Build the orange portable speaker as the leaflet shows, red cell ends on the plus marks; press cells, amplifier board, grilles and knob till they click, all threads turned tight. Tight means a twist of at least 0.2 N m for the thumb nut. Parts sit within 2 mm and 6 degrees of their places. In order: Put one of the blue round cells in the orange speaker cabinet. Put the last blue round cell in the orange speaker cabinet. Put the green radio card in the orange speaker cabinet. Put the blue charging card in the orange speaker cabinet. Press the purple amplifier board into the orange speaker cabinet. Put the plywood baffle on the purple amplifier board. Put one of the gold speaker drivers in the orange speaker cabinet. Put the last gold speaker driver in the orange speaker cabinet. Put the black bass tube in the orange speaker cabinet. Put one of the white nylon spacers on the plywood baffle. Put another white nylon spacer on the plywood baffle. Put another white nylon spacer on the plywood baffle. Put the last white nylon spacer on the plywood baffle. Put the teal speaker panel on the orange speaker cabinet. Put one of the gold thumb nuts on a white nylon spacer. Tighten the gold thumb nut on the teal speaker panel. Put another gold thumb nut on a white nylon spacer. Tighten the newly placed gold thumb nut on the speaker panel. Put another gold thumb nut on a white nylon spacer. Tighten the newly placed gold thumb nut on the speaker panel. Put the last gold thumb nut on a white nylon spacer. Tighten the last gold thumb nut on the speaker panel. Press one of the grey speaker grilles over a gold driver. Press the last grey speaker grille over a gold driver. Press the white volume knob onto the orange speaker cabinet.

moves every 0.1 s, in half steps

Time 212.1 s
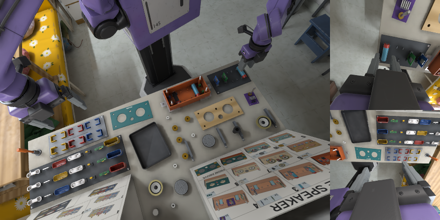C568 R419603288500600500416500445094e458532361 L572658359500600500407500464032e603576432

hold
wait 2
L500514500
L500528500
L500544500
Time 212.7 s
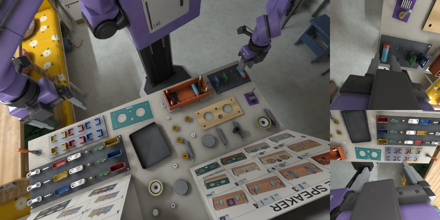C568 R419603288500600500416500445094e458532361 L572660359500600500407500464032e603576431

L498552500
L500550500
L500540500
L500526502
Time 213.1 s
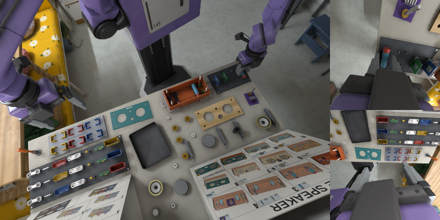C568 R419603288500600500416500445094e458532361 L572668359500600500407500464032e603579429

hold
hold
hold
hold
L500500500500500500468
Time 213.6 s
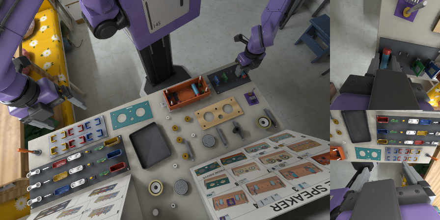C568 R419603288500600500416500445094e458532361 L572669359500600500407500464032e603580429

hold
hold
hold
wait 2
L500478500
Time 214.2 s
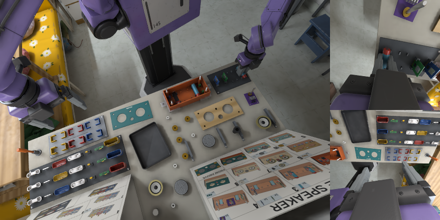C568 R418603288500600500416500445094e458532361 L571669359500600500407500464016e603580429

L500454498
L491422496
L478402491
L449406480
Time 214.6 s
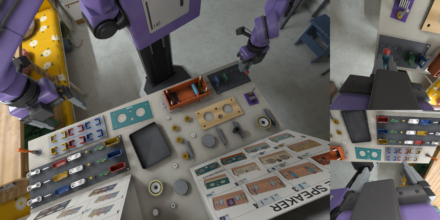C568 R419602288500600500416500445094e458532361 L570658358500600500407500464016e603576430

L421422470
L394446459
L378460451500500500500
L368470449
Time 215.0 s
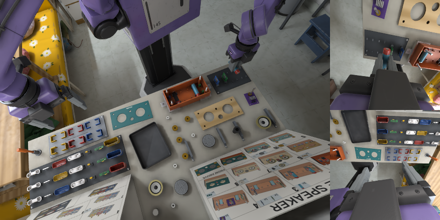C568 R419603288500600500416500445094e458532361 L554649352501600501407501464016e598570421

L362474448
L362474448
L360474447
L361474445
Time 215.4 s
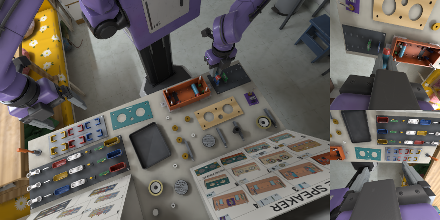C568 R419603288500600500416500445094e458532361 L533644344501600501407501464016e588567405

L361476445
L361476445
L362478448
L366488449
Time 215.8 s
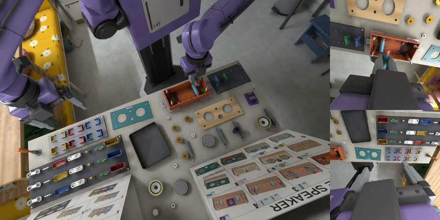C568 R419603288500600500416500445094e458532361 L512641335501600501407501464016e574566391

L375506453
L402542461
L433576472
L463602483
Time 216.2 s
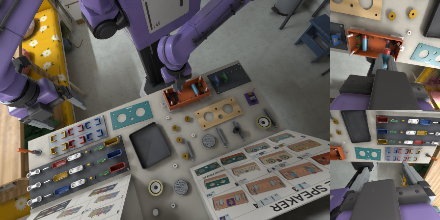C568 R418603288500600500416500445094e458532361 L496647330501600501407501464016e560570381

L483610492
L495598497
L498576500
L500546500
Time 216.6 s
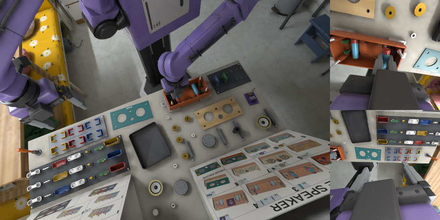C568 R419603288500600500416500445094e458532361 L495662329500600500407500464016e558578377

hold
hold
hold
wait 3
L500502500
